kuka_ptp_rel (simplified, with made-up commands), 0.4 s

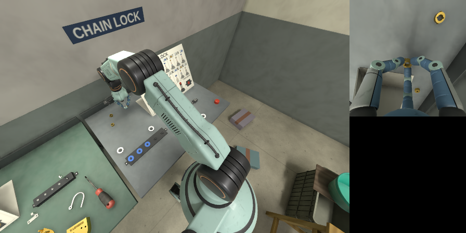R joints -2 48 66 -1 59 20, 620 19 63, 0 -1 -100, 95 -30 0, 15, tips 0 -16 146, 13 7 145, -13 8 146. Torso joints 282. Base. Camera 24 159 672, 41 -41 -82, -71 -71 0

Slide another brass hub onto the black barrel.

PTP_REL {A1 1.09, A2 -15.53, A3 22.98, A4 0.46, A5 -7.12, A6 11.06}
GRIP(0.5)
